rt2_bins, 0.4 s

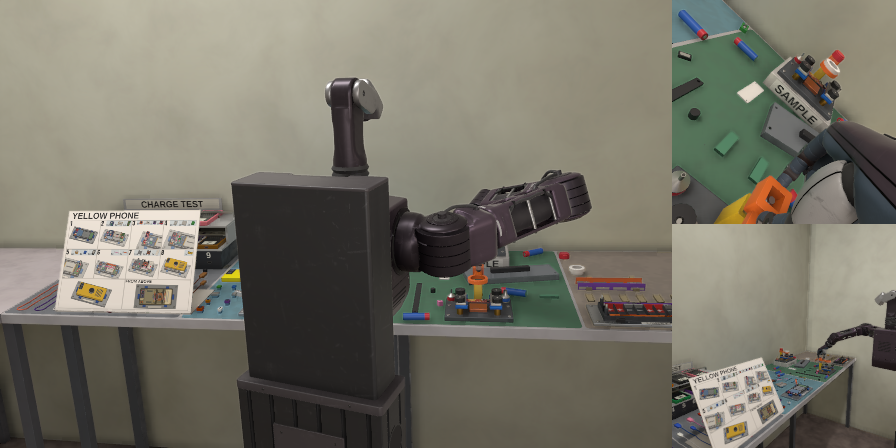R 589 -94 108, 0 1 -100, 97 25 1, 13, tips 13 22 104, 12 56 105, 6 37 55, -8 35 49, -18 34 44. Base. Camera -1014 -494 669, 87 43 -26, 43 -90 -5

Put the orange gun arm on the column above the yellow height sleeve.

0 128 128 116 128 128 128 255 127 123 129 127 133 130 128 128 128 128 128 128 128 129 128 128 128 128
